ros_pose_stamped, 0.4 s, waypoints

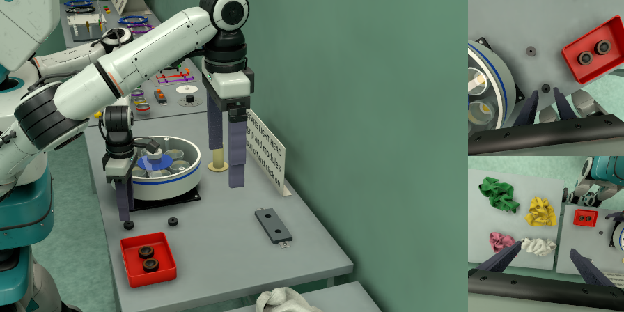R 462 -423 404, 0 0 -100, 0 100 0, 128. L 311 4 55, -1 0 -100, -34 -94 0, 40. Camera 246 -1251 866, 24 85 -47, 96 -27 0
right_pose: {position: {x: 0.4621, y: -0.4229, z: 0.4036}, orientation: {x: 0.000, y: 1.000, z: 0.000, w: 0.001}}
right_gripper: {position: 0.1280}
left_pose: {position: {x: 0.3106, y: 0.0039, z: 0.0548}, orientation: {x: -0.985, y: 0.173, z: 0.003, w: 0.000}}
left_gripper: {position: 0.0401}

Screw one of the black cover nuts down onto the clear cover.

right_pose: {position: {x: 0.4620, y: -0.4231, z: 0.4035}, orientation: {x: 0.000, y: 1.000, z: 0.000, w: 0.001}}
left_pose: {position: {x: 0.3123, y: 0.0038, z: 0.0151}, orientation: {x: -0.985, y: 0.175, z: -0.001, w: 0.000}}
